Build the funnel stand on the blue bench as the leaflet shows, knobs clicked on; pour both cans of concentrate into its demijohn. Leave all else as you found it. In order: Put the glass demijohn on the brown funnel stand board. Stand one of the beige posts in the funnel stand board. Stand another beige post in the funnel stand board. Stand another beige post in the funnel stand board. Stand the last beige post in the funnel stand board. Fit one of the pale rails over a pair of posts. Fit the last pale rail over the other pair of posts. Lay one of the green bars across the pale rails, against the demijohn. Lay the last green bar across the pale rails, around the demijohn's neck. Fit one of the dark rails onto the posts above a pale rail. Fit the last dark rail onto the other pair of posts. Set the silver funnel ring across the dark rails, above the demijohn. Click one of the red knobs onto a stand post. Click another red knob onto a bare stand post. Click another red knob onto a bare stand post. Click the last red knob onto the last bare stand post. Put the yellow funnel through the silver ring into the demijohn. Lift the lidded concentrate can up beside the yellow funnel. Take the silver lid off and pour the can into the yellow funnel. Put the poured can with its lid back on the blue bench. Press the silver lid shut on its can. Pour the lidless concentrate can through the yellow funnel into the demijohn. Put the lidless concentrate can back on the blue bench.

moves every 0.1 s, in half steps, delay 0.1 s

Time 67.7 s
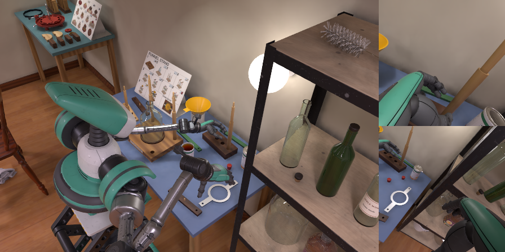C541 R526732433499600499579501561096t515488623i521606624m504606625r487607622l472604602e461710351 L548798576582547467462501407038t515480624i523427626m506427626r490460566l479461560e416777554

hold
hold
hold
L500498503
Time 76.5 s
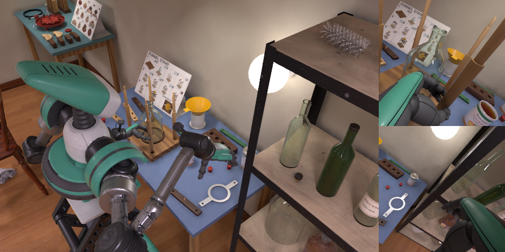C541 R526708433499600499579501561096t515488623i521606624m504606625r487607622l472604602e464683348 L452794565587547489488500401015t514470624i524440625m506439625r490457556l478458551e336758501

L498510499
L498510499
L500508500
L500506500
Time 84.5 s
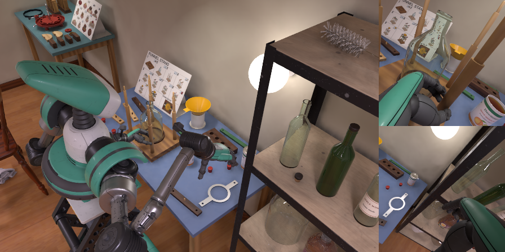C541 R526708433499600499579501561096t515488623i521606624m504606625r487607622l472604602e464683348 L453802565587548490488501401020t515472624i524438626m506437625r490457556l478458551e339760500

Lt500502500i500497500m500497500
Lt500507500i500491500m500493500r500501502l500501502
Li500491500m500492500r500501504l501502503
Lt500504500r501503505l501502505
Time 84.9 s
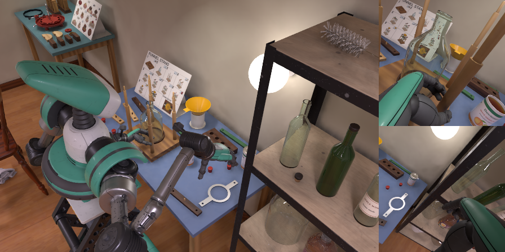C541 R526708433499600499579501561096t515488623i521606624m504606625r487607622l472604602e464683348 L453802565587548490488501401032t515478625i524430626m506430625r490458558l478459553e339760500

Lr500501506l500501503
Ll500500502
Lr500499503l500500502
Lr500500502
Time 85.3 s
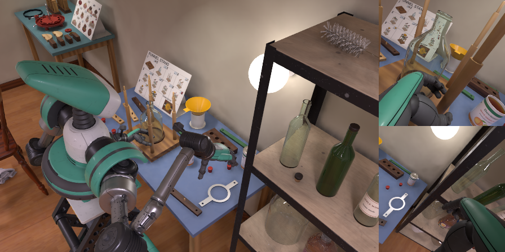C541 R526708433499600499579501561096t515488623i521606624m504606625r487607622l472604602e464683348 L453802565587548490488501401036t515479625i524428626m506428625r490459564l478461557e339760500

Lr500500502l501500502
hold
L492496501r500500501l500500502
L475486503l500500501
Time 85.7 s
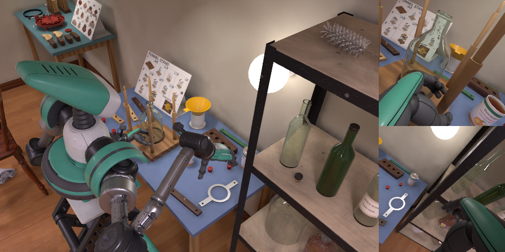C541 R526708433499600499579501561096t515488623i521606624m504606625r487607622l472604602e464683348 L452802565587548490488501401036t515479625i524428626m506428625r490460566l479461559e339760500

L452474506500502503500
L431462510498504509500
L418456514496506515500
L407454518494510521500
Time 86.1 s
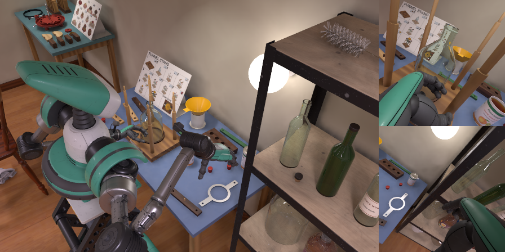C541 R526708433499600499579501561096t515488623i521606624m504606625r487607622l472604602e464683348 L440795567584553488486499401036t515479625i524428626m506428625r490460566l478461559e326749505

L413460520494512521500t500504500i500496500m500496500
L433472521496512518500t500505500i500495500m500495500
L450484522499510514500
L457488522500508513500e484452518
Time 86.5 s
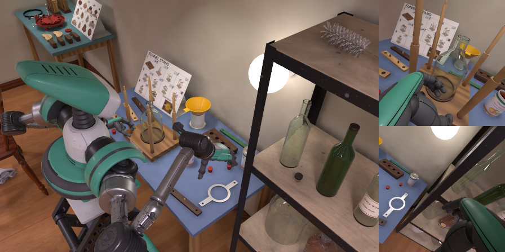C541 R526708433499600499579501561096t515488623i521606624m504606625r487607622l472604602e464683348 L424790571575563480479494402045t514483625i524423626m506423625r490460566l478461559e314727518

L455488525500508513500e493488479
L442490541500512516500e495500473
L430494560502516520500e498496496
L430504580504520524500e504510514
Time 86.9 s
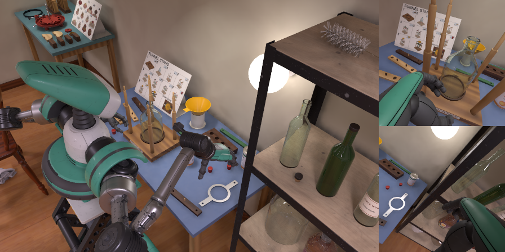C541 R526708433499600500579501561096t515488623i521606624m504606625r487607622l472604602e464683348 L413788579566571475473492404046t514484625i524423626m506423625r490460566l478461559e313724515

L440512593507522523500e520538526
L452520600511522524500e533558536
L461526602513520525500e541562548
L468532602515520527500e546552561
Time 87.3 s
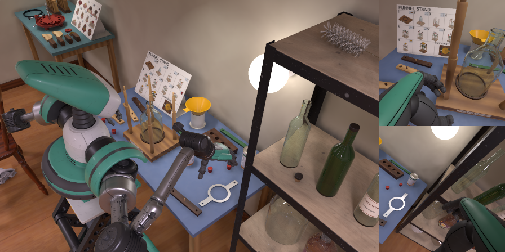C541 R526708433499600499579501561096t515488623i521606624m504606625r487607622l472604602e464683348 L401793601547583472459493409046t514484625i524423626m506423625r490460566l478461559e319734522

L474534601516522525500
L477536601520522526500
L478538600523522526500
L477536597524520524500
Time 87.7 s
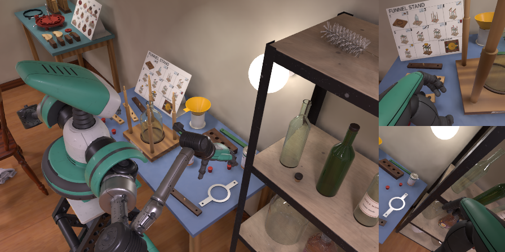C541 R526708433499600499579501561096t515488623i521606624m504606625r487607622l472604602e464683348 L396800619530592476447496415046t515484625i524423626m506423625r490460566l478461559e327737538

L477536591526520525500
L476538585527518524500
L475540580528518522500
L473544573528516522500
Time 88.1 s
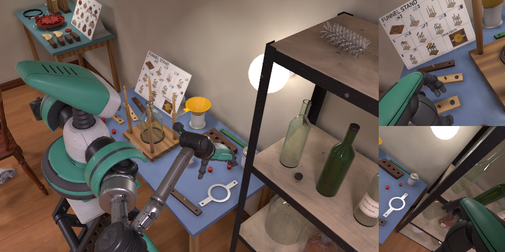C541 R526708433499600499579501561096t515488623i521606624m504606625r487607622l472604602e464683348 L389808639511599492435501424046t515484625i524423626m506423625r490460566l478461559e337737550

L473546563530516523500
L480544545526514518500
L489538527520510513500
L496524512
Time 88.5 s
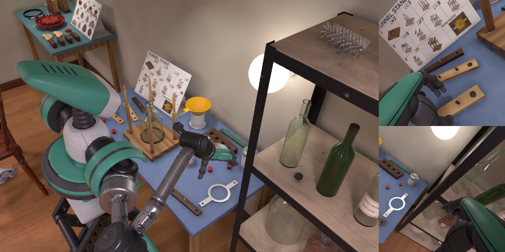C541 R526708434499600499579501561096t515488623i521606624m504606625r487607622l472604602e464683348 L385816648500600506429504430046t515484625i524423626m506423625r490460566l478461559e344741554

hold
L500502500502500501500
hold
hold
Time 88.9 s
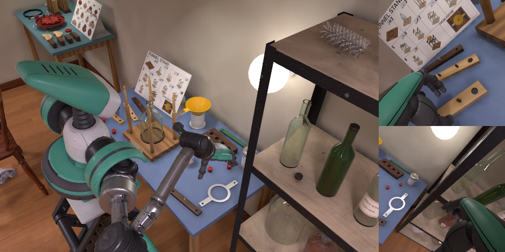C541 R526708433499600499579501561096t515488623i521606624m504606625r487607622l472604602e464683348 L385817648498600508429504430046t515484625i524423626m506423625r490460566l478461559e345741554

L502516501
L500530503501498498500
L500542503
L499540504t500495500i500504500m500503500
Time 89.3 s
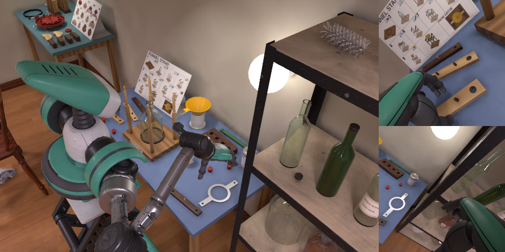C541 R526708433499600499579501561096t515488623i521606624m504606625r487607622l472604602e464683348 L385823649499600508429505429046t515484625i524423626m506423625r490460566l478461559e349744554

L499536504t500490500i500509500m500508500
L500530503502500501500t500488500i500512500m500512500
L500516503t501496499i500502499m500502499
L500506500t501492498i499503499m500502499r500500498l501500499
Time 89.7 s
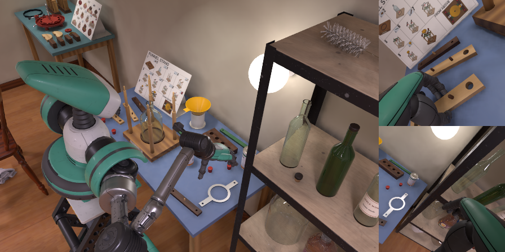C541 R526708433499600499579501561096t515488623i521606624m504606625r487607622l472604602e464683348 L385828649498600508429505429029t514476625i524431626m506431625r490460566l478461559e354747555

Lt502485496i499505498m500504498r500500497l501500497
Lt501484496i499508498m500507498
Li499509498m500507498r500500497l501500497
Lt501485496m500507498r500500497
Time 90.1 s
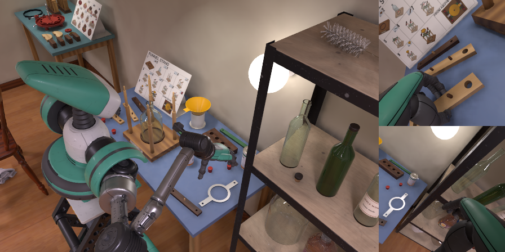C541 R526708433499600499579501561096t515488623i521606624m504606625r487607622l472604602e464683348 L385828649498600508429505429027t515473624i524431625m506431625r490460562l479460556e354747555

Lm500507498l500500498
Lr500500497l500500498
hold
L500490500r500499497l500499498
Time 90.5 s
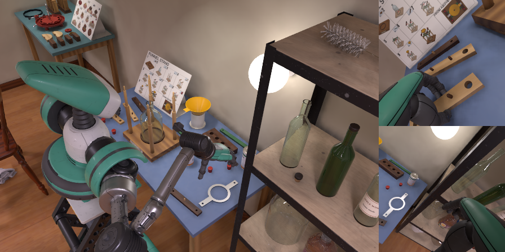C541 R526708433499600499579501561096t515488623i521606624m504606625r487607622l472604602e464683348 L385828649498600508429505429027t515473624i524431625m506431625r490460559l479460553e354747555

L500472500
L504448501500502500500
L512426501500508500500r500499499l500499499
L522408502499516502500e461454510
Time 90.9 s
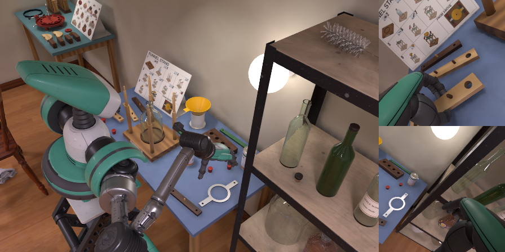C541 R526708433499600499579501561096t515488623i521606624m504606625r487607622l472604602e464683348 L386817650498600509427505432027t514473624i524431625m506431625r490459557l478459552e348743554

L532396502497520500500e468448518
L539390502497524500500r499499499l500499499
L543390503497526500500
L547390501497526500500
